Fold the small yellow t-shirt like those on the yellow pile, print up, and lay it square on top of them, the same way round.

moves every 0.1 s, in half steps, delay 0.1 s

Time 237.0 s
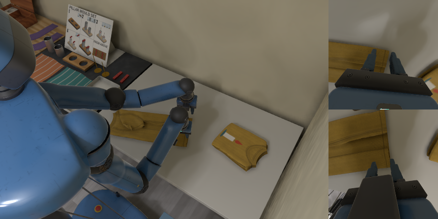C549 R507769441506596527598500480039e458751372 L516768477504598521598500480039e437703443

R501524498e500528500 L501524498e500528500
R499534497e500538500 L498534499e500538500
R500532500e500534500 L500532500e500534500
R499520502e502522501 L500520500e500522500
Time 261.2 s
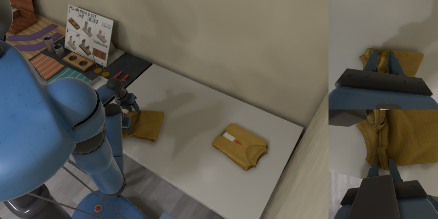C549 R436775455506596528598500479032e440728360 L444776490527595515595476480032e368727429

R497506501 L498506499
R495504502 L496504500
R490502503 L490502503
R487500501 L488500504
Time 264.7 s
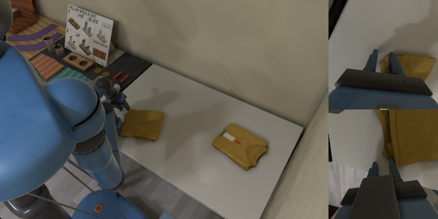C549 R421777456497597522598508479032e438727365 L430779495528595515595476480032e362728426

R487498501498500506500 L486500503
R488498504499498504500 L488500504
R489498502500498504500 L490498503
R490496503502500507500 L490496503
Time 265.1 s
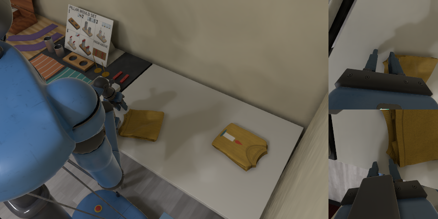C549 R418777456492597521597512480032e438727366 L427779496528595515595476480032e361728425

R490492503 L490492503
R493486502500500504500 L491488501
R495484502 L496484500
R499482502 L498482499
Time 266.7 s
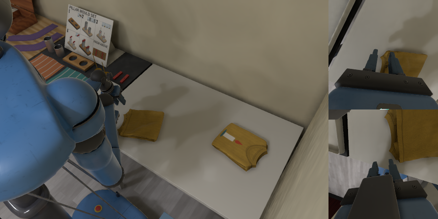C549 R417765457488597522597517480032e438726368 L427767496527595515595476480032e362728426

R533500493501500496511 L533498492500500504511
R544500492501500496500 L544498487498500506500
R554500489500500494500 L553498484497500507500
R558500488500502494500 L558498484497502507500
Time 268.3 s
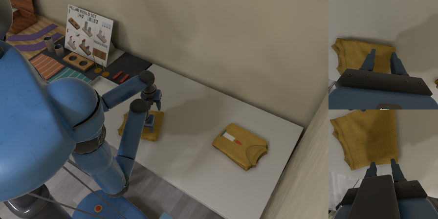C549 R465765448502597524598503479043e443728359 L474766483506599510598496480043e400715442

R537500493 L538498491499500504500
R526498495500500496500 L526498493
R516498498 L515498495499500502500
R507500498 L507498498
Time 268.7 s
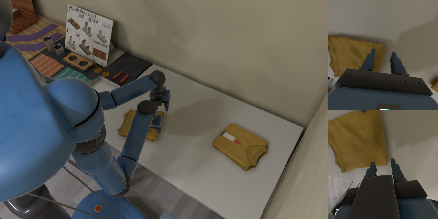C549 R473765447504597525598501480043e444728359 L482766481502600509598500480043e409709443

hold
L500500500
hold
hold
R500506500499500502500 L498506499499502502500
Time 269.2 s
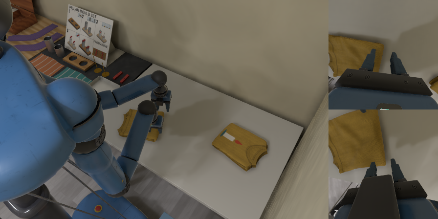C549 R475765447506597525598500479043e444728359 L484766481501600508598500480043e410708443

R501514498498502506500 L498514499500502504500
R501520498497502507500 L498520499500502506500
R501526498497502507500 L499526497499502508500
R499528497496502509500 L498528499499502508500
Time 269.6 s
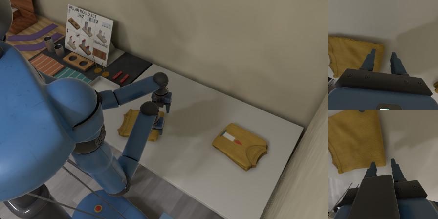C549 R475768446503597524598503479043e444727360 L483769481498600508598503479043e411706444

R500528496496502509500 L498526499499502508500
R501522498497500507500 L498522499499500508500
R501516498498500506500 L498516499500500506500
R501512498 L498510499
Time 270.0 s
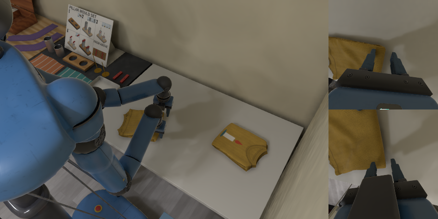C549 R475775446496598521597509478043e445727361 L483775481491599507597510478043e415703445

R500510500 L500510500
R498508499 L500510500
R498508499 L500508500
R500510500 L500508500
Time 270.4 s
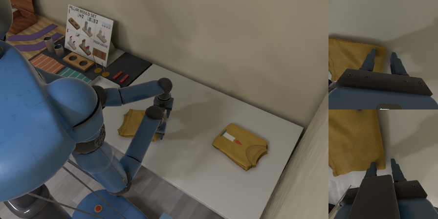C549 R475777446495598521597510477043e445727361 L483777481491599507597511477043e417701446

R500510500 L500508500
R500508500 L500508500
R500508500 L498510499
R500508500 L498510499
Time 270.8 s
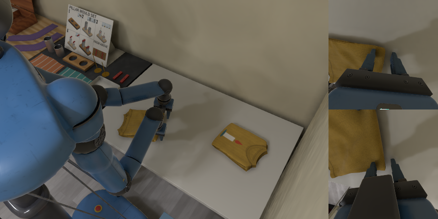C549 R475779446495598521597510477043e445727361 L483780481491599507597511477043e417701446

R500508500 L500510500
R500510500 L500510500
R500510500 L500508500
L500506500
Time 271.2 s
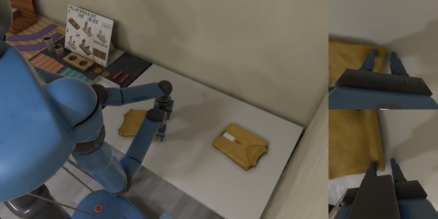C549 R475781446495598521597509477043e445727361 L483781481491599507597511477043e418700446

R501502498499500502500
hold
R500502500
R500502500500500500494 L500504500500500500493
R500502500
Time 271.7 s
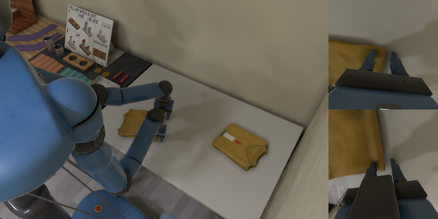C549 R475781446494598521597510477043e445727361 L483782481490599507597511477043e418699446

R497502501500500500488 L498504499501500498487
L497504501
R497502501500500500481 L497504501498500499491
R497502501 L497506501
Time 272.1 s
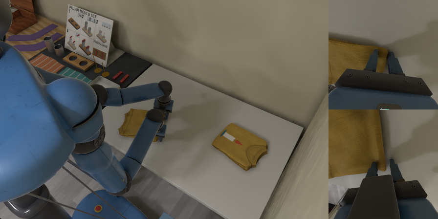C549 R474782446494598521597511477032e445727361 L482781481491599508597511478031e418700446

R499502502499500497492 L497506501500500500490
R500502500 L497506501501500498490
R498504499500500500493 L496508499501500498494
R497504501 L496506500500500500500
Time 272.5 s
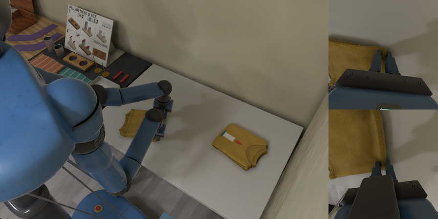C549 R474781446495598521597510477017e445727361 L482781481491599507597511478017e417700446

R496504500499500502496 L494508500499500502495
L494508500
R497506501498500499500 L494510500
R496506500 L493510502
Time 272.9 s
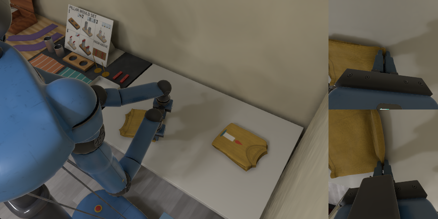C549 R473781446494598521597511477008e445727360 L482781481491599508597511478009e417701446

hold
R496506500 L492510499
R496506500 L492510499
hold
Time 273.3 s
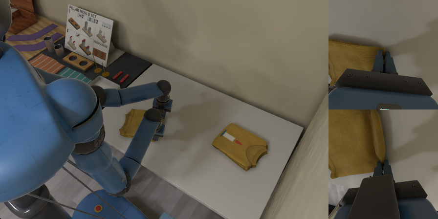C549 R473781446495598521597510477008e445727360 L481781481491599508597511478009e416702446

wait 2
R498502499 L496506500
R498492499e500486500 L496496500e496490499
R497476501e500470500 L496480500e496474499
R497460501e500460500 L497462501e496464499
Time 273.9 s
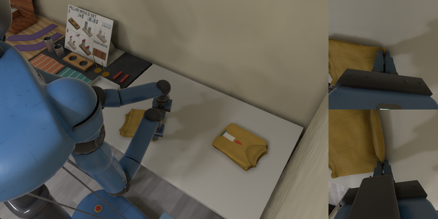C549 R472780446495598521597510477008e444727360 L481780481491599507597511478008e416701446

R500448500e502458501 L498448499e494464498
R500452500e500458500 L498452499e496462499
R500460500e500460500 L498460499e500460500
R500464500e500460500 L500462500e500460500
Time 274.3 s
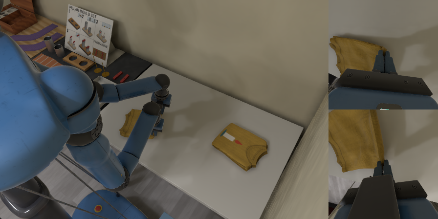C549 R472771446495598521597510477008e445718361 L480772481491599507597511478007e415693445

R500460500e500460500 L502460501e500460500
R500460500e500460500 L500462500e500460500
R500460500e500460500 L500460500e500460500
R498460499e500460500 L500460500e500462500
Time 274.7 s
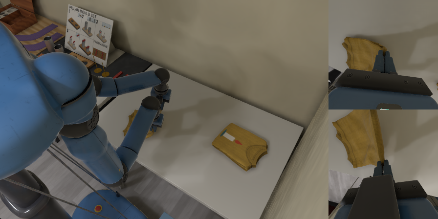C549 R472761446495598521597510477008e445709361 L480762481491599507597511478007e415684445

R498462499e500462500 L500462500e500462500
R501468498e500462500 L500468500e500462500
R501480498e500464500 L500478500e504460501
R500492500 Le502478501
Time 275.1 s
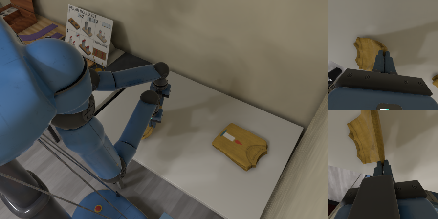C549 R472753446495598521597510477008e445700361 L480754481491599507597511478007e415676445

hold
hold
hold
hold
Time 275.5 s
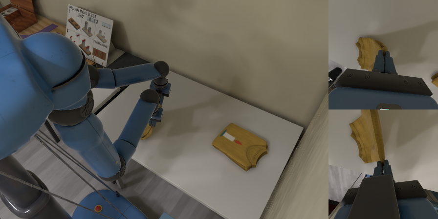C549 R472752446495598521597510477008e445698360 L480753481491599507597511478007e415673446

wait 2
R498496499 L498496499501502498500
R497492501 L498492499500502496500
R496488500501500498500 L496488500500500496500
R493482502501500496500 L495482502500500496500
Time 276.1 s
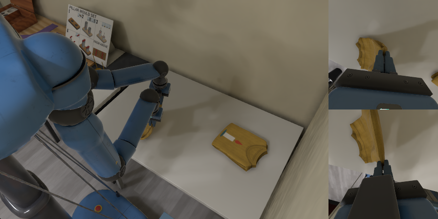C549 R472752446495598521597510477008e445698360 L480752481492599507597509477007e414675445

R491478501502500494500 L491478501498500493500
R490474503503500493500 L489472502497500490500
R489470502501500492500 L486470503498500489500
R486466503501500492500 L486466503498500489500
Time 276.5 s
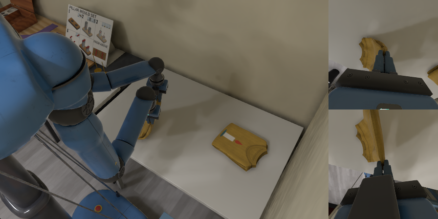C549 R470747447499597522597506477008e444698359 L479747481498600506597504477007e408680444

R486466503501500492500 L487466501498500489500
R486466503502500490500 L488466504498500489500
R487464501502500490500 L488466504499500487500
R489466502500500489500 L489466502497500486500
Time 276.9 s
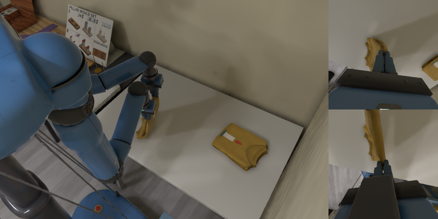C549 R467740447506597523597500477008e443698358 L476740482507600505597494477007e401685442

R489466502500500489500 L489466502497500486500
R488466504502500490500 L488466504499500487500
R488466504503500488500 L489468502499500487500
R489466502501500487500 L489468502497500486500
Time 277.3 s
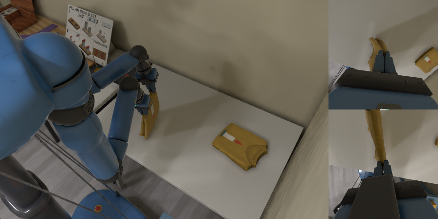C549 R465732448514596524597492477008e442698359 L473732483518598504596484477007e394688441

R489466502500500489500 L489468502497500486500
R490468503501500487500 L490468503497500486500
R493468502501500487500 L492470503498498484500
R496468500501498487500 L495470502498498484500
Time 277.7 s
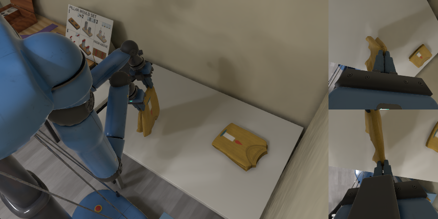C549 R462725449523594525596483477008e442698360 L471725483528596502593473477007e389690441

R497470501501498487500 L498472499498500484500
R500472500501500487500 L502472501498500484500
R503474499501500487500 L503474499498500484500
R503478499502498490500 L503478497498500484500
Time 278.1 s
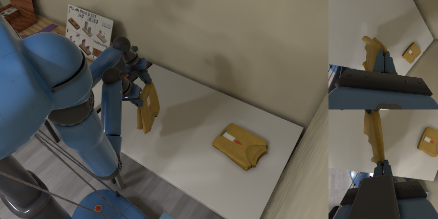C549 R462719449530592525594475478008e441698362 L470720484539592500590462478007e385692440

R503482497501500492500 L503482499499500487500
R503486497498500493500 L504486500499498491500
R503490499500500494500 L503490499498498493500
R502492501 L503494499498500495500
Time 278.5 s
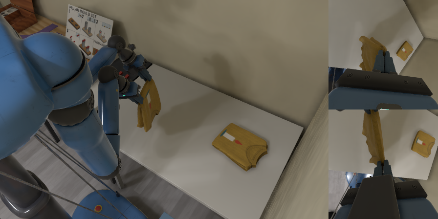C549 R463714448537589526592468478008e441698362 L471715483549587499585452480007e383693439

hold
hold
hold
hold
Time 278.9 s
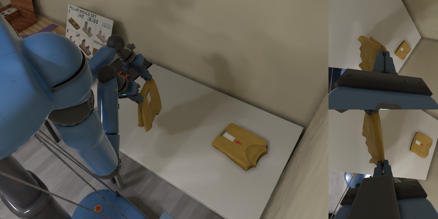C549 R463713449539588526592466478008e441698362 L471714483551586498584450480007e382693439

hold
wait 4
B501500495
B504500485
L500498500 B508501473
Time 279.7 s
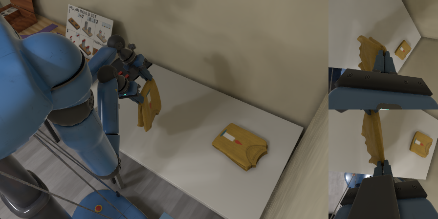C549 R464713448539588526591466477008e441698362 L472714482551586498584450479007e383693439

B511501462
B513500451
B516500442
B518500435
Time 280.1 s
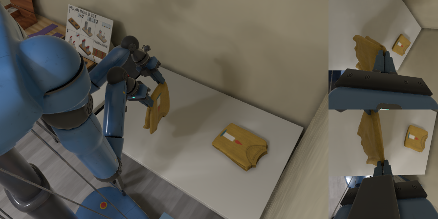C549 R476713441542588520587466465008e442698360 L489714475550586491580450469007e393693443

B519501430
B519500426
B520500425
B520500426
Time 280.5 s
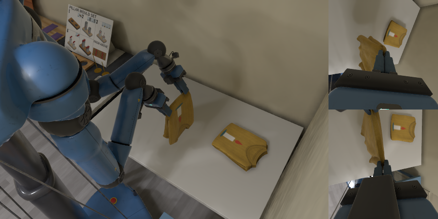C549 R495713426546588511578466447008e444698354 L515714456547586480572450452006e414693446

B519501428
B518500433
B516500441
L498498499501500498500 B514500449
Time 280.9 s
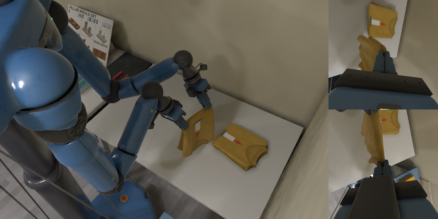C549 R511713408547588501565466432007e445698348 L536714433542586471560450437006e435693445

B511501458
B508501470
B504501482
R497498501498500499500
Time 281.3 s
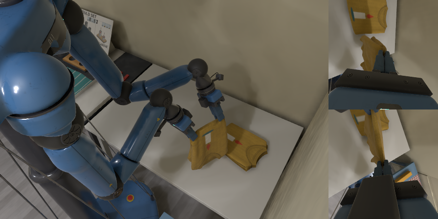C549 R517713398546588496557467425007e444698345 L545714419539586467552450431006e448693441

hold
hold
hold
hold
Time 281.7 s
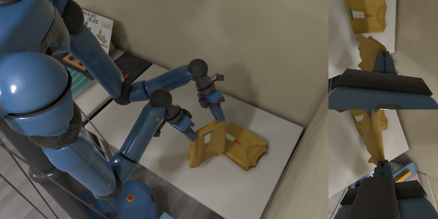C549 R516713397547588494556466425007e444698345 L545714418539586466551450431006e449693441

hold
hold
hold
hold
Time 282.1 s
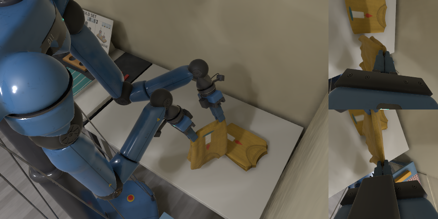C549 R517713397546588495556466425007e444698345 L545714418538586466551450431006e449693441

hold
hold
hold
hold
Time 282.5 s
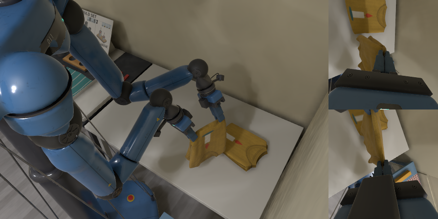C549 R517713397547588494556466425007e444698345 L545714418539586466551450431006e449693441

hold
hold
hold
hold
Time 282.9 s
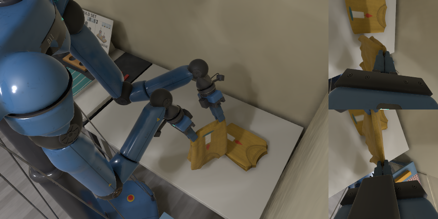C549 R517713397547588494556466425007e444698345 L545714418539586466551450431006e449693441

hold
hold
hold
hold
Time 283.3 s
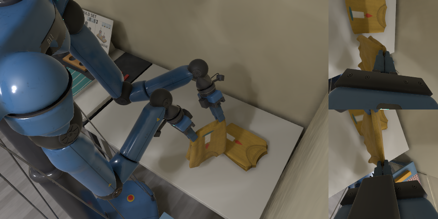C549 R517713397547588494556466425007e444698345 L545714418539586466551450431006e449693441

R502500501 L502500501
R506500500 L506500502
R510498502 L510500502
R514498503498498499500 L512500503498498499500
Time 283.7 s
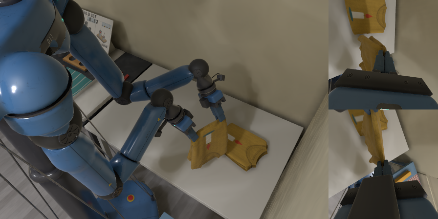C549 R517713397547588494556466425007e445698345 L546714418539586466551450431006e449693441

R518500503 L516500504
R521500502497498501500 L519498505499498497500
R525500503 L523498507499498497500
R528500505 L527500508498496499500
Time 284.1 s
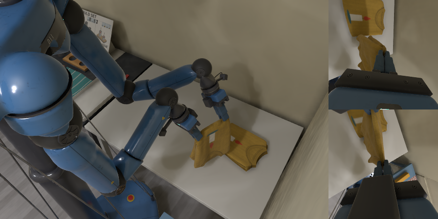C549 R522713397546588494557465426007e447698347 L550714419540585466552448432006e451692441

R533500504497498501500 L531500508498496499500
R536500506497496501500 L534500507497498497500
R536500506498496499500 L535500509497496497500
R537498504498498499500 L535500509
